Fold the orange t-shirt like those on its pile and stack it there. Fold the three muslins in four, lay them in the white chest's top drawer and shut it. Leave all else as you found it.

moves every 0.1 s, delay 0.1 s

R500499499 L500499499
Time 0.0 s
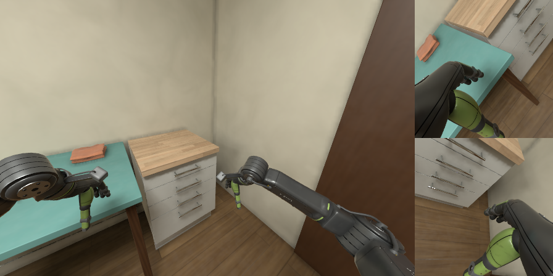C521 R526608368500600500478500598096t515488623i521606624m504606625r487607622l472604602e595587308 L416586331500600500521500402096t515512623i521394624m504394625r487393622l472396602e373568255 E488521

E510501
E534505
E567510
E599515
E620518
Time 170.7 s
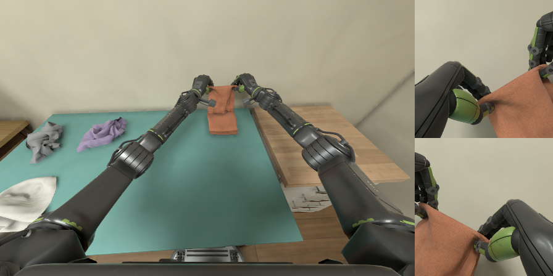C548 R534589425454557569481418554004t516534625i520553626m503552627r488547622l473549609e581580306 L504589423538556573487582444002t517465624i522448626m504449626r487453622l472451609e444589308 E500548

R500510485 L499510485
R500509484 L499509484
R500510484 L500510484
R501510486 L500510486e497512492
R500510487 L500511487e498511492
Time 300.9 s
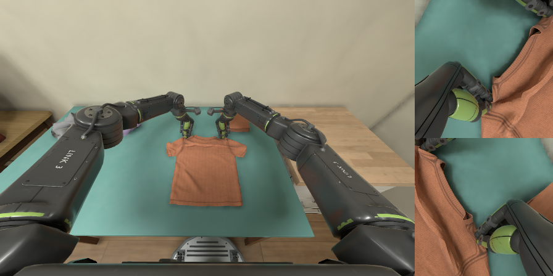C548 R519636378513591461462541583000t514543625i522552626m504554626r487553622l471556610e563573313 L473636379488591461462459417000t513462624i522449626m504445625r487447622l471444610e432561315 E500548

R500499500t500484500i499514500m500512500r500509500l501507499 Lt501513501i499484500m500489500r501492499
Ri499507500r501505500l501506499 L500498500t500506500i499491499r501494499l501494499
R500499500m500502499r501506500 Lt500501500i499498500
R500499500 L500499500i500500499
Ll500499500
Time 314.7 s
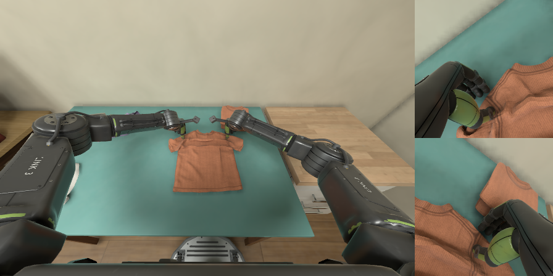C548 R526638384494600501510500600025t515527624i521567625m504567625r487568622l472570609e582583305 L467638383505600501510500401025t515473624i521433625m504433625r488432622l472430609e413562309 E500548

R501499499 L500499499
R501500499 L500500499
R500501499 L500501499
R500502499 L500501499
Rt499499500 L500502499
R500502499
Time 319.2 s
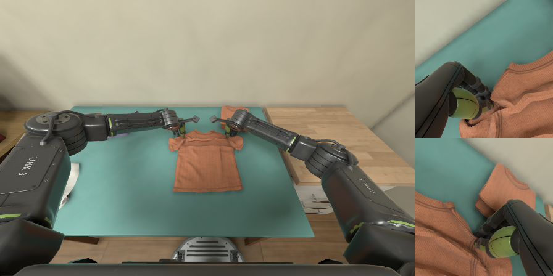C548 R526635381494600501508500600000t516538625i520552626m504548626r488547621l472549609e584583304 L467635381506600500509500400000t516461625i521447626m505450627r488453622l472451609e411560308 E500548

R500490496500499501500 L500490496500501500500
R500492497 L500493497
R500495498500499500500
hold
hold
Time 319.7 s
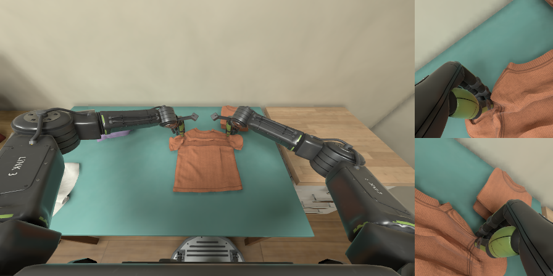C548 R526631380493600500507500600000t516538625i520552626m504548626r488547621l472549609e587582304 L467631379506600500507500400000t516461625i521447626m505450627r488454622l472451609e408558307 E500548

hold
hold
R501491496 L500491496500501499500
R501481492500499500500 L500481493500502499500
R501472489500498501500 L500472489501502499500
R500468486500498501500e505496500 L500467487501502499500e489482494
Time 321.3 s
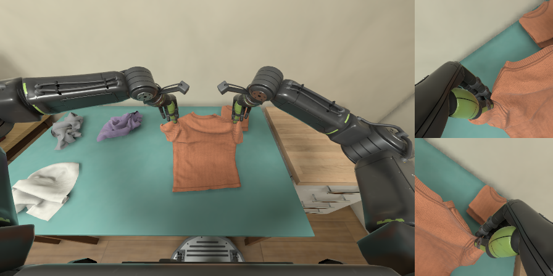C548 R527589359491600497498503600000t516538625i520552626m504548626r488547621l472549609e597565303 L467589359510599497497497400000t516461625i521447626m505450627r488454622l472451609e395537297 E500548

R501469479495498500500 L501468479495502500500
R500470478495498500500e500482502 L501470479495502500500
R500470478495498500500e499481502 L501470478495502500500
R501470477495498500500 L500471477495502500500
R500471477495498500500e500480500 L501471476496502500500e500493497
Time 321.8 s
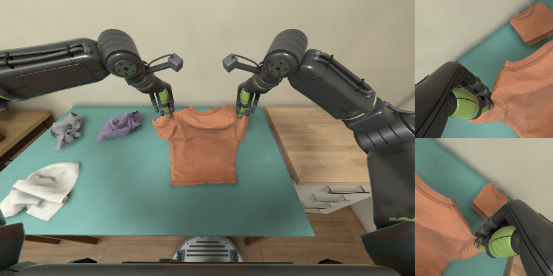C548 R527574348490599489495511599000t516538625i520552626m504548626r488547621l472549609e598556303 L467574348510599488494489401000t516461625i521447626m505450627r488454622l472451609e393530293 E500548

R500473476495498500500e503474497 L501473476496502500500e499488493
R500472475496498499500e505468494 L500473475495502500500e500482491
R501473474496498499500e506465491 L501472474495502501500
R500474473496498500500e505465489 L501473473496502501500
R500474473495498500500e504469489 L501474473496502500500
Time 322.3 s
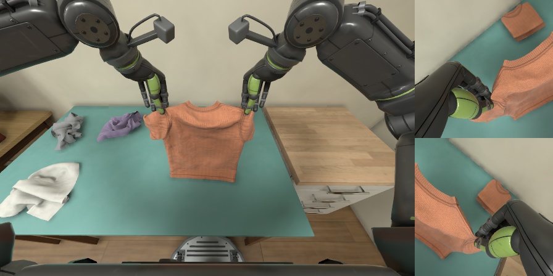C548 R527558334492598480491520598000t516538625i520552626m504548626r488547621l472549609e600541301 L467558334508597479490480402000t516461625i521447626m505450627r488454622l472451609e392523288 E500548

R500474473495498500500e502473490 L501475473495501500500
R500475473496498500500e502475489 L500476473495501501500
R501476471496499499500e502476488 L501476472496502501500
R501478471495499499500e501476487 L501477471496502500500
R500482477496498500500e500482490 L501482476496502500500
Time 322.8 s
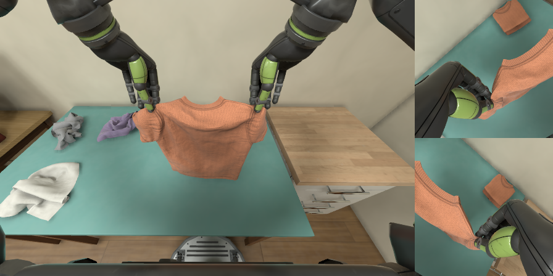C548 R527545318493596472488528595000t516538625i520552626m504548626r488547621l472549609e602525294 L467545318507596472488473405000t516461625i521447626m505450627r488454622l472451609e392517284 E500548

R500487484498499500500 L500488484497501500500
R500494492 L500494492
R500498498499500500500
hold
hold
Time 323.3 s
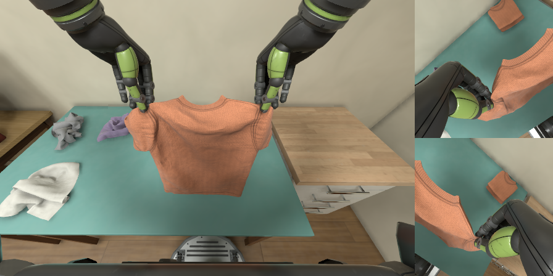C548 R527541313494595468487531594000t516538625i520552626m504548626r488547621l472549609e602520292 L467541313507595468486470406000t516461625i521447626m505450627r488454622l472451609e392514282 E500548

hold
hold
R500499498
R500499498
R500499498
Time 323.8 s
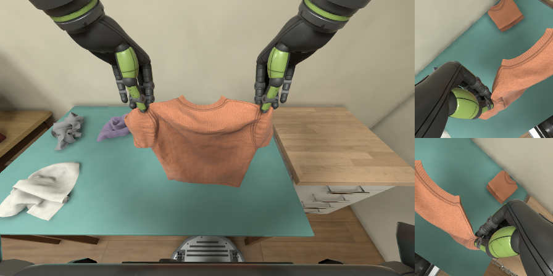C548 R527541312494595468487531594000t516538625i520552626m504548626r488547621l472549609e602520292 L467541312507595468486469406000t516461625i521447626m505450627r488454622l472451609e392514282 E500548

hold
hold
hold
hold
hold
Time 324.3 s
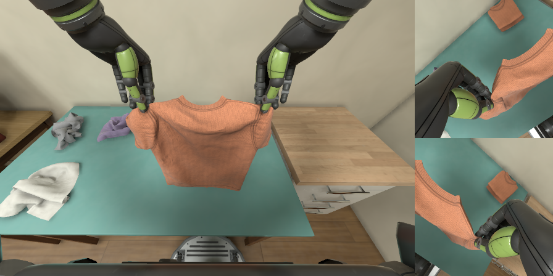C548 R527541312494595468487531594000t516538625i520552626m504548626r488547621l472549609e602520292 L467541312507595468486469406000t516461625i521447626m505450627r488454622l472451609e392514282 E500548

hold
hold
hold
hold
hold
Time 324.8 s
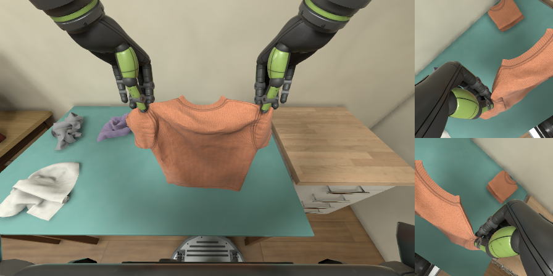C548 R527541312494595468487531594000t516538625i520552626m504548626r488547621l472549609e602520292 L467541312507595468486469406000t516461625i521447626m505450627r488454622l472451609e392514282 E500548

hold
hold
hold
hold
hold
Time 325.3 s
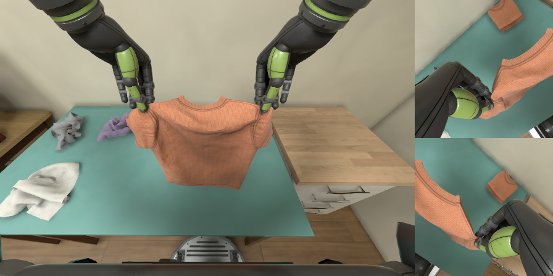C548 R527541312494595468487531594000t516538625i520552626m504548626r488547621l472549609e602520292 L467541312507595468486469406000t516461625i521447626m505450627r488454622l472451609e392514282 E500548

hold
hold
hold
hold
R501501491499500500500e503495494 L500500491498500501500
R502503482497499499500e506492489 L500502482497500501500
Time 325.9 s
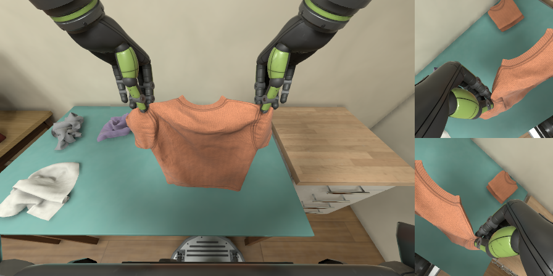C548 R527541312494594468487531594000t516538625i520552626m504548626r488547621l472549609e602520291 L467541312507594468487469406000t516461625i521447626m505450627r488454622l472451609e392514282 E500548

R502506474496499499500e507495490 L500506474497500501500
R502510470496500499500 L500509470496500501500
R501513469497500500500 L500512469496500501500
R500515471 L500515471
R501518472499500500500 L500518472
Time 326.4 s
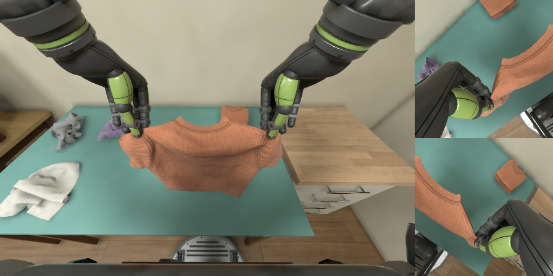C548 R528547297495593462487537592000t516538625i520552626m504548626r488547621l472549609e606518287 L467546298505592462487463408000t516461625i521447626m505450627r488454622l472451609e389514280 E500548

R501520476 L500521475
R500519491 L500520490
R500518508 L500517509
R500516524 L500516525e500508508
R500515534 L500516534e502508509
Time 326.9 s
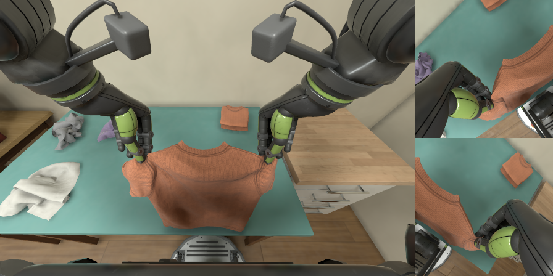C548 R529558294495592462487537592000t516538625i520552626m504548626r488547621l472549609e609522287 L467557294505592462487463408000t516461625i521447626m505450627r488454622l472451609e387518279 E500548

R500515534 L500515533
R500516530 L500516529
R500516527502501500500 L500516527502499500500
R500516526e499508505 L500516527
R500516526502501500500 L499516527502499500500
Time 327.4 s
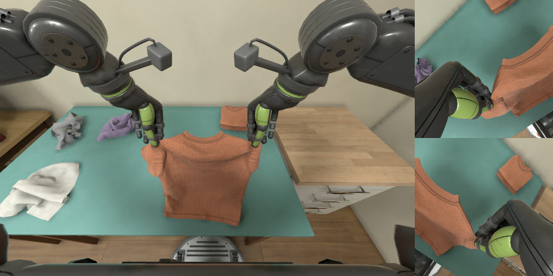C548 R528567311495592462487537592000t516538625i520552626m504548626r488547621l472549609e608529291 L467566311505592462488463408000t516461625i521447626m505450627r488454622l472451609e388523284 E500548

R501517527502502500500e497514508 L500517527502498500500
R501518527502502500500e497517509 L500518526502498500500
R500518526e497514508 L500518525
R500519524501501500500 L500519524501499500500
R500520523501501500500 L500520523
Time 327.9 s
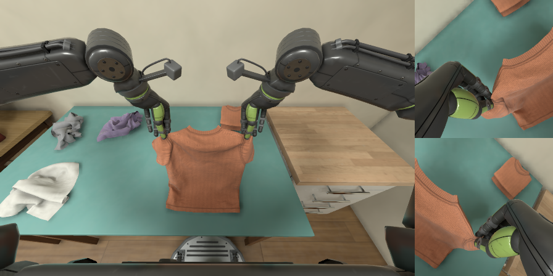C548 R528577326494593464489535593000t516538625i520552626m504548626r488547621l472549609e606536295 L467576326506593464490465407000t516461625i521447626m505450627r488454622l472451609e390528290 E500548

R500521522 L499521523501499500500
R500522522501501500500 L500522523
R500522522 L500523522e507508509
R500523522 L500523521501499500500
R500523521 L500523520
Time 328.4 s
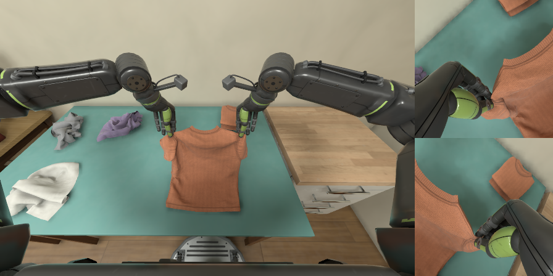C548 R528589340494593465491535593000t516538625i520552626m504548626r488547621l472549609e603542299 L467589340506593464491465407000t516461625i521447626m505450627r488454622l472451609e394534295 E500548

R500524520501501500500 L500524520
R500525520e492510507 L499525520500499501500
R500525520500501499500e490510508 L499525520
R501525520e489510508 L500525520
R500526519 L500526520
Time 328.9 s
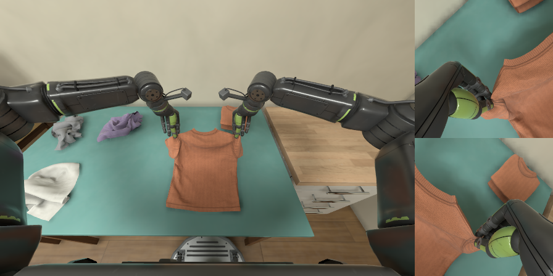C548 R528604352494593464492535593000t516538625i520552626m504548626r488547621l472549609e599549303 L467604351506593464492465407000t516461625i521447626m505450627r488454622l472451609e399541301 E500548

R500524519501501500500 L500525519501499501500
R500524519 L500524519
R500526519501502499500 L500525518501499500500
R500526518500502499500 L500526518500498500500
R500526518500502499500 L499526518499498501500e518512510
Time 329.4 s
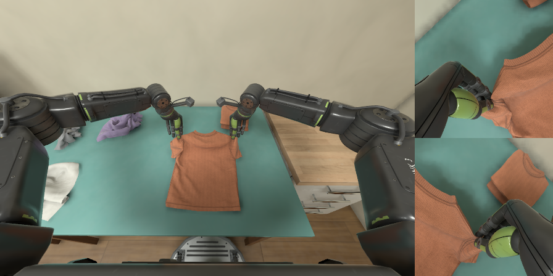C548 R528618363494593465495535594000t516538625i520552626m504548626r488547621l472549609e592556307 L467618363506593465494465407000t516461625i521447626m505450627r488454622l472451609e405549306 E500548

R500526518499502500500 L500527518499498501500
R500526517499502500500 L500526517500497501500
R500526516499503499500 L500526515500497501500
R500521512 L500520512499498500500
R500513508500502500500 L500513508499498500500
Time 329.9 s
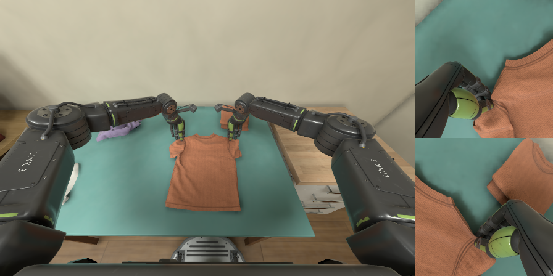C548 R528633373494592462499538593000t516538625i520552626m504548626r488547621l472549609e583564310 L467632372506592462499462407000t516461625i521447626m505450627r488454622l472451609e415557310 E500548

R500505503 L500506503
L500501500
hold
R501499499 L500498499501500500500
hold
